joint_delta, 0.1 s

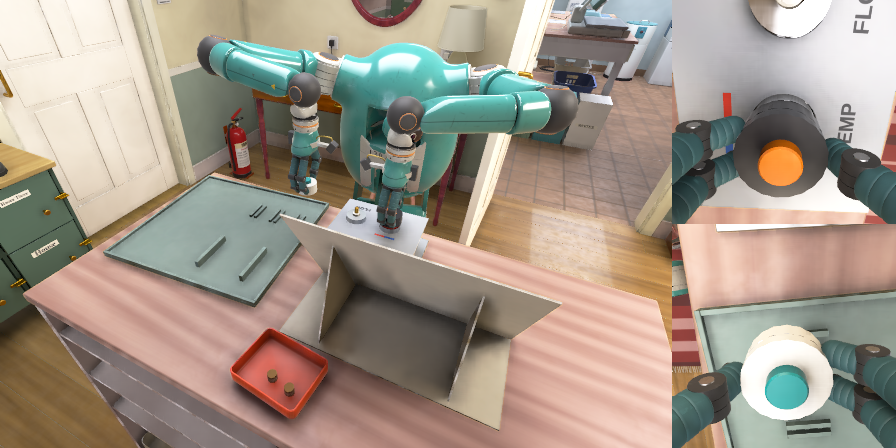R joints 109 74 -81 123 103 -84 82, 400 -186 980, 0 -1 -100, 98 -18 0, 42, tips 0 -29 144, 12 29 146, -12 30 146. L joints 109 45 -76 97 -82 88 -115, 469 42 971, 1 -1 -100, -98 18 -1, 42, tips 0 29 144, 12 -30 146, -12 -29 146. Torso joints 448. Base. Camera 1174 78 1460, -78 -19 -60, -24 97 1

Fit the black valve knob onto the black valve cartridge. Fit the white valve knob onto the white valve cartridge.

R498499499500499501500486t500532487i500474492m500472491 L501500501497505504498494t500501500i500499500m500499500 B500500500
